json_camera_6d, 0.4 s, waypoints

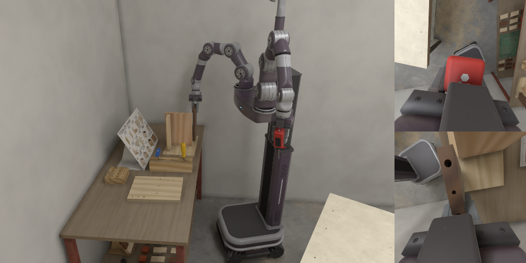R -15 -152 2307, -3 98 20, -99 -5 9, 22. L 399 36 1503, 0 90 44, -87 -22 43, 46. Base. Camera 1908, 0 -89 -45
{"right": {"position": [-0.015, -0.152, 2.307], "rotation": [-0.100, 0.197, -0.975, -0.994, -0.050, 0.092], "gripper": 0.022}, "left": {"position": [0.399, 0.036, 1.503], "rotation": [-0.486, 0.387, -0.783, -0.874, -0.218, 0.435], "gripper": 0.046}, "base": [0.000, 0.000, 0.000]}

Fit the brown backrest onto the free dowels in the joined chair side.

{"right": {"position": [-0.015, -0.149, 2.308], "rotation": [-0.102, 0.188, -0.977, -0.994, -0.047, 0.094], "gripper": 0.000}, "left": {"position": [0.398, 0.035, 1.503], "rotation": [-0.486, 0.387, -0.784, -0.874, -0.217, 0.435], "gripper": 0.036}, "base": [0.000, 0.000, -0.001]}
